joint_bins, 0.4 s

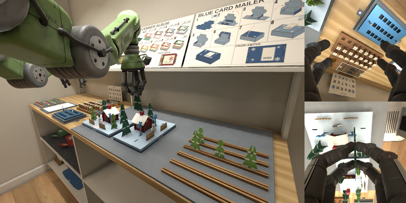R joints -25 -20 78 60 104 165 -50, 435 -34 229, 0 -1 -100, -100 1 0, 0, tips 19 -6 145, 18 6 146, -18 4 146, -18 -5 145. L joints 39 -10 53 86 68 -157 -29, 412 466 235, 16 13 -98, -53 85 2, 85, tips 18 50 147, 18 -51 146, -18 -51 146, -18 51 146. Torso joints 799. Base. Camera 36 -446 348, 75 61 -27, 62 -78 -5

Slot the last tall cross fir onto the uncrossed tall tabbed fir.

98 145 112 126 131 125 162 0 128 128 128 128 128 128 128 128 128 128 128 128 128 128 128 128 128 128 128 171 128 128 128 128 128 128 128 128 128 128 128 128 128 128 128 128
